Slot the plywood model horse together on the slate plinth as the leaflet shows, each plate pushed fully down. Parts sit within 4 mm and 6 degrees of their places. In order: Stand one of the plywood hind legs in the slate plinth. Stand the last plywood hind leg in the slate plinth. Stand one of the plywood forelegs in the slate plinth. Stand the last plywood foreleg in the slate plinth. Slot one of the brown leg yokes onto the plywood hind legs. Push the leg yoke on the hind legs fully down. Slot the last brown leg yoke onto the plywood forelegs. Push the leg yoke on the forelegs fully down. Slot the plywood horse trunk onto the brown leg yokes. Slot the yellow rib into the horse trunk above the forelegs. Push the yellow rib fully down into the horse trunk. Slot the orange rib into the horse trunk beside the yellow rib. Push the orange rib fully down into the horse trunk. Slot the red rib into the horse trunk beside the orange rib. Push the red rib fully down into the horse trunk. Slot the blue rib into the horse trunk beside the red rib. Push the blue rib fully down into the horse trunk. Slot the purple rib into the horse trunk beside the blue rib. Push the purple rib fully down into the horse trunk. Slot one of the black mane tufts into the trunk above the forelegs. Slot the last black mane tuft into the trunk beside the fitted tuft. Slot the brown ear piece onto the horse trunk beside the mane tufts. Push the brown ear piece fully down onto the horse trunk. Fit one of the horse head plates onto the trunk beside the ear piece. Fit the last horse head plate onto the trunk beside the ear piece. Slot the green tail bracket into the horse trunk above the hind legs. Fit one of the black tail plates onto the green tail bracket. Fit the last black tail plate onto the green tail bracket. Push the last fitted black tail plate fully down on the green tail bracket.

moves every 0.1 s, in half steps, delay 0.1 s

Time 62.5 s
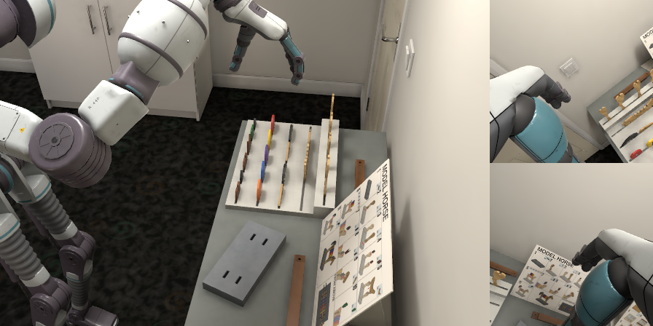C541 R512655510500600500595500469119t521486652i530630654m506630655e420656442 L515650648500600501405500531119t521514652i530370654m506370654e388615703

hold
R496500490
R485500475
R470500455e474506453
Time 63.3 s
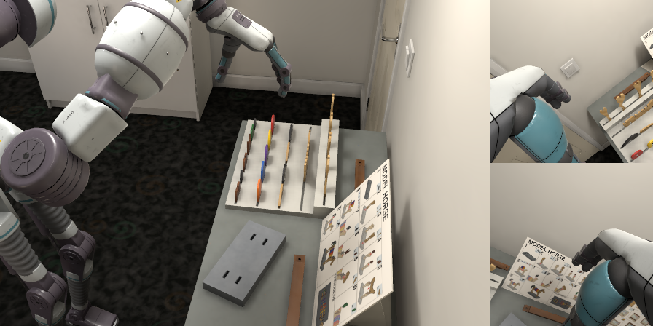C541 R502654496501600499595499469119t521486652i530630654m506630655e412655429 L515650648500600501405500531119t521514652i530370654m506370654e388616703

R447500412e431482416
R447498414e433494426
R447502418e436508434
R447500416
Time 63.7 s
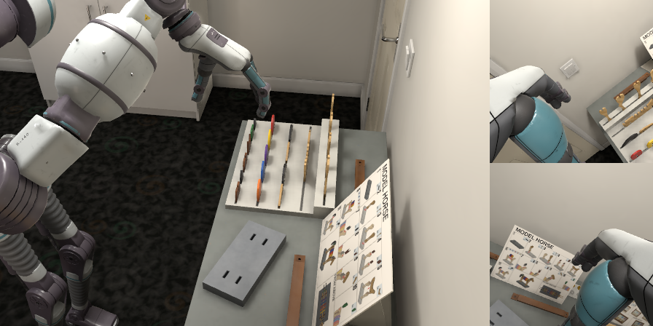C541 R491655478501600500595499469119t521486652i530630654m506630655e398654412 L515650647500600501405500531119t521514652i530370654m506370654e388615703

R447498414
R445500414
R445502414
R445500414
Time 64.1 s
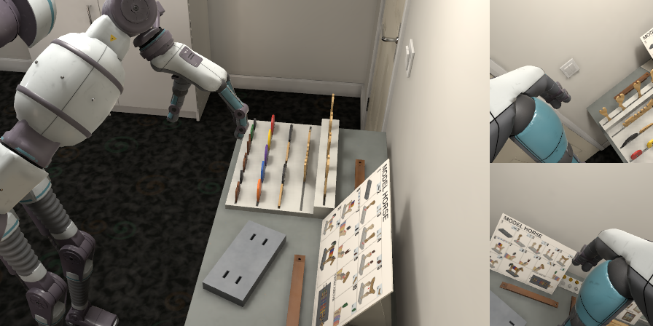C541 R480655461501600500595499469119t521486652i530630654m506630655e384656400 L515650647500600501405500531119t521514652i530370654m506370654e388616703

R447498416e418500451
R447500416
R447498414 L500500500
R445502416
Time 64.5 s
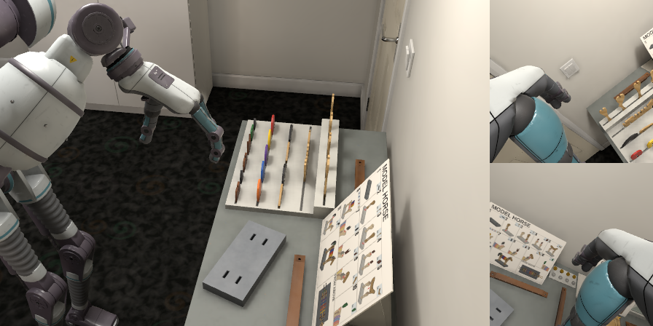C541 R469654443501600500595499469119t521486652i530630654m506630655e367657390 L515650647500600501405500531119t521514652i530370654m506370654e388616703

R447500416
R447500416
R447500414e409494471
R445500414e407492473
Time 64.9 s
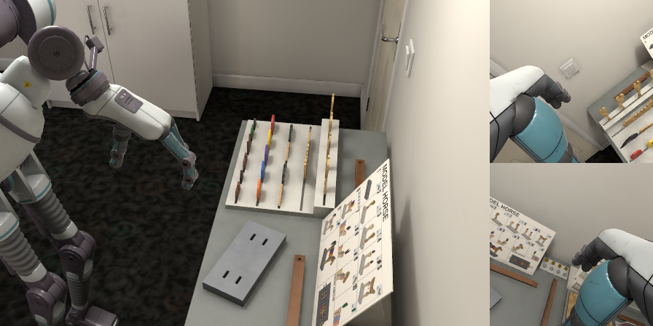C541 R458655426501600500595499469119t521486652i530630654m506630655e350658382 L515650647500600501405500531119t521514652i530370654m506370654e388616703

R445498414e409490479
R445502416
R447498416
R447500416e420498491
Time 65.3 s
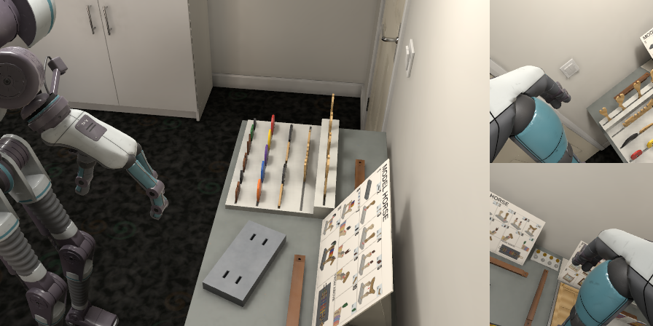C541 R446655409501600500595499469119t521486652i530630654m506630655e331657378 L515650647500600501405500531119t521514652i530370654m506370654e388616703

R447502416
R449500418
R457500432
R468500449
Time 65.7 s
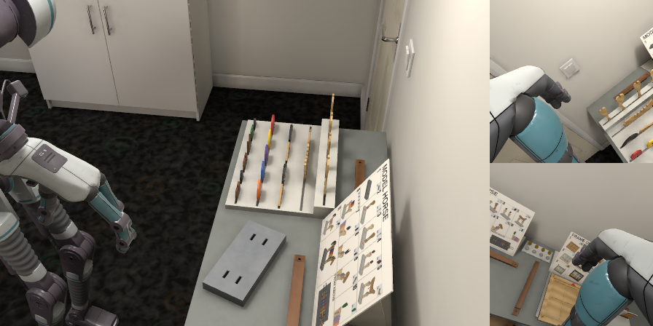C541 R436655392501600500595499470119t521486652i530630654m506630655e314656376 L515650647500600501405500531119t521514652i530370654m506370654e388616703

R483500473
hold
hold
hold
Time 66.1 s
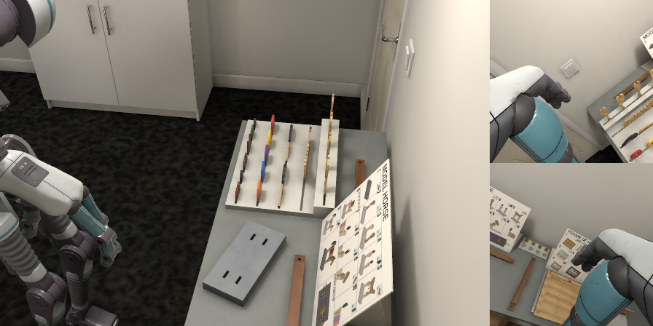C541 R432655387501600500595499469119t521486652i530630654m506630655e308654376 L514650647500600501405500531119t521514652i530370654m506370654e388615703

R500500500
hold
L498502502
L500508508500498500500
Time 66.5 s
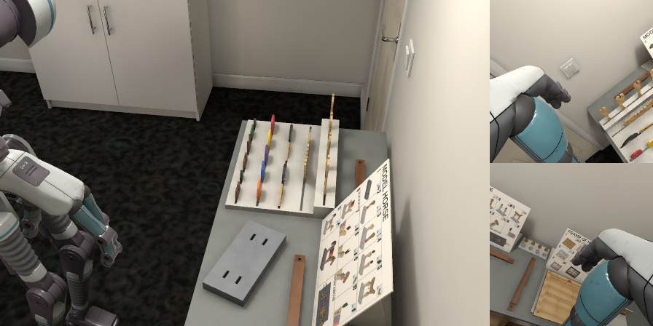C541 R432655387501600500595499469119t521486652i530630654m506630655e308654376 L515650647500600501405500531119t521514652i530370654m506370654e388615703

L501514516498496502500
L501520522498494502500
L499526526498492502500
L497534526498492502500
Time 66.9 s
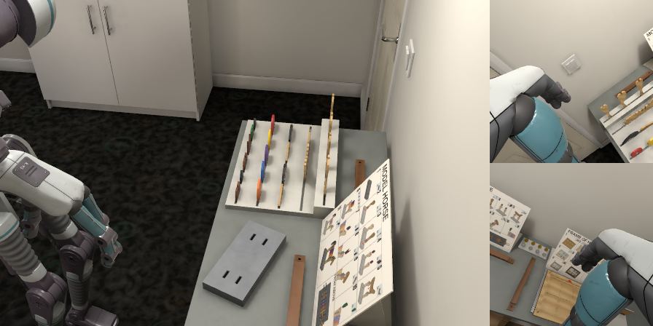C541 R432655387501600500595499469119t521486652i530630654m506630655e308654376 L515653651499600500404499528119t521514652i530370654m506370654e388618704

L497538528496492504500
L499546530496490504500
L501552530496488504500e496544510
L501560528496488506500e496550510
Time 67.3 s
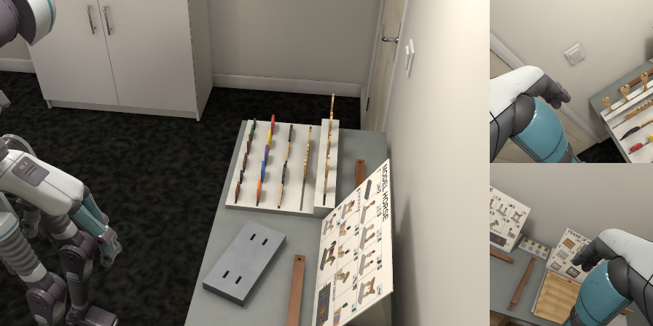C541 R432655387501600500595499469119t521486652i530630654m506630655e308654376 L514662656497600497402498521119t521514652i530370654m506370654e387627707

L501564524496488506500
L503568516496488506500
L504576508496490506500e512564502
L508580500496490508500e516572497
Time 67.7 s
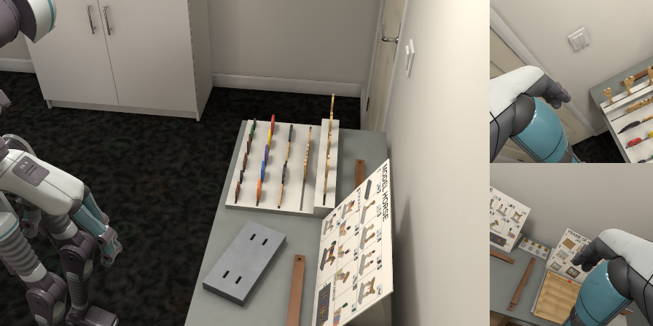C541 R432655387501600500595499469119t521486652i530630654m506630655e308654376 L514675660493600493401494513119t521514652i530370654m506370654e387639709

L512582490496490508500e520578491
L515584477498492508500e530578487
L519576463498492506500e533574483
L520574451498494504500e539578477
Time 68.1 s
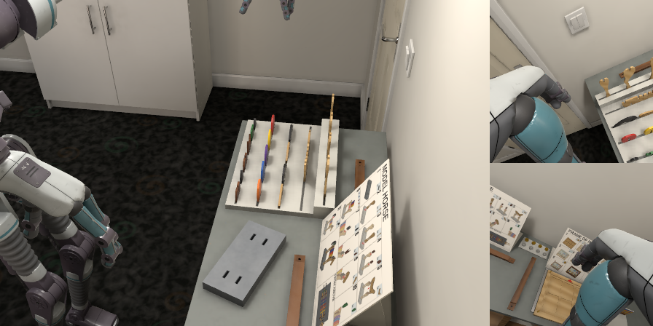C541 R432655387501600500595499469119t521486652i530630654m506630655e308655376 L517691658488599490401489507119t521514652i530370654m506370654e391654708

L520588437498496508500e545582470
L527570429e547570466
L531560417500498504500e554564458
L529558407502498504500e558560454
